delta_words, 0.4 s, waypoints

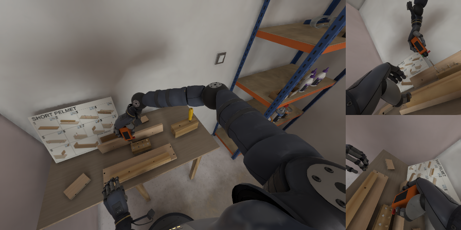R -240 546 381, 0 100 0, -97 0 -23, 36, tips 15 22 124, 22 72 125, 4 73 125, -12 72 122, -27 69 109. L -257 659 176, -40 54 74, 34 84 -43, 40, tips 15 -19 124, 21 -74 125, 4 -75 125, -12 -75 122, -28 -77 109. Base. Camera 1603, 0 72 69, 100 0 0

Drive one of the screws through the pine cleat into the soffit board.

R down 9 away 2 tipaway 1 tipleft 1 close 15t500533489i498481495m500488496r500494498l500500500 L right 0 open 1t500500500i500500500r500500500l500500500 B500500500
